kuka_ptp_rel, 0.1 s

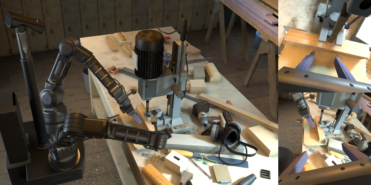R joints 77 16 57 96 22 69 50, 512 -288 270, 32 72 -61, 91 -6 40, 110. L joints -35 23 -12 124 -65 27 77, 521 58 110, 49 0 -87, 0 -100 0, 65. Torso joints 581. Camera 17 -1395 1357, 27 78 -57, 95 -32 1

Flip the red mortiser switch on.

L: PTP_REL {A1 -1.31, A2 -5.16, A3 -0.15, A4 3.21, A5 -1.69, A6 1.52, A7 0.82}
L: GRIP(104.7)
